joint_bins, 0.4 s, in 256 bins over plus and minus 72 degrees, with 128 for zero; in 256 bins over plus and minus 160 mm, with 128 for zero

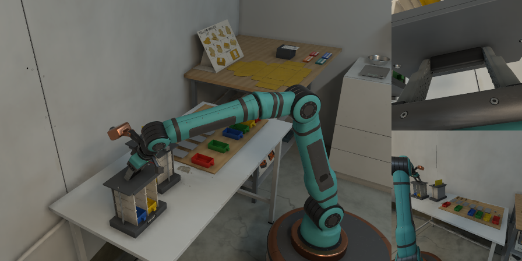R joints -28 14 85 -27 62 58, 826 304 226, 50 -19 -85, 36 93 0, 70. Base. Camera 350 1400 1045, 18 -86 -48, -98 -20 -2

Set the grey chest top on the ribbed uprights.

128 128 130 127 126 129 141 128 128 128
